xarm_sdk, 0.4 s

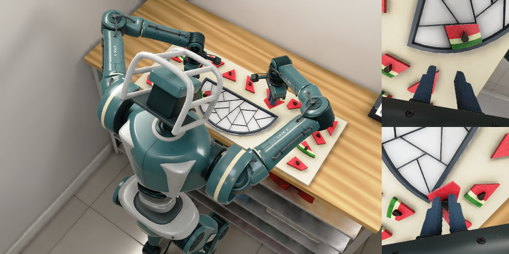R 519 -115 89, 0 0 -100, 70 71 0, 11. L 428 190 89, -1 1 -100, -99 -16 1, 30. Base. Camera -519 -471 1521, 44 32 -84, 58 -81 0
right.set_servo_cartesian([518.8, -114.9, 88.9, 179.8, 0.0, 135.6])
right.set_gripper_position(86)
left.set_servo_cartesian([428.2, 189.6, 89.3, 179.2, 0.4, -80.9])
left.set_gripper_position(233)
base.move(0.0, 0.0, 0.0)

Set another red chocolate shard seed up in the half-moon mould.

right.set_servo_cartesian([490.9, 6.7, 84.3, 180.1, -0.6, 120.6])
right.set_gripper_position(60)
left.set_servo_cartesian([440.3, 241.8, 81.8, 179.6, -0.6, -105.6])
